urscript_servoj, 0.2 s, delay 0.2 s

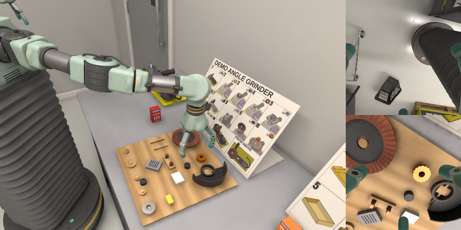R joints 92 106 -108 42 -107 95 -135, 65 -838 78, 0 0 -100, -73 -68 0, 112, tips 0 -64 147, 56 32 146, -55 32 147. L joints 115 48 -83 115 -113 133 -68, 392 226 338, 0 0 -100, 0 -100 0, 142, tips 0 82 147, 71 -41 147, -71 -41 147. Torso joints 400. Base. Camera -517 -955 663, 75 25 -61, 32 -95 0
servoj([1.6124, 1.8430, -1.8779, 0.7376, -1.8758, 1.6522, -2.3645]) # right
rq_move(54) # right
set_thumb([0.000, -0.064, 0.147]) # right
set_index([0.056, 0.032, 0.146]) # right
set_middle([-0.055, 0.032, 0.147]) # right
servoj([2.0042, 0.8452, -1.4491, 2.0078, -1.9636, 2.3238, -1.1831]) # left
rq_move(0) # left
set_thumb([0.000, 0.082, 0.147]) # left
set_index([0.071, -0.041, 0.147]) # left
set_middle([-0.071, -0.041, 0.147]) # left
set_torso([0.400])
set_base([0.000, 0.000, 0.0000])

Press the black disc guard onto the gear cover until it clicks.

servoj([1.6291, 1.8366, -1.9058, 0.7001, -1.8551, 1.6493, -2.3960]) # right
rq_move(53) # right
set_index([0.056, 0.032, 0.147]) # right
set_middle([-0.056, 0.032, 0.147]) # right
servoj([2.0086, 0.8391, -1.4364, 2.0259, -1.9566, 2.3288, -1.1592]) # left
set_base([-0.018, -0.020, 0.0001])
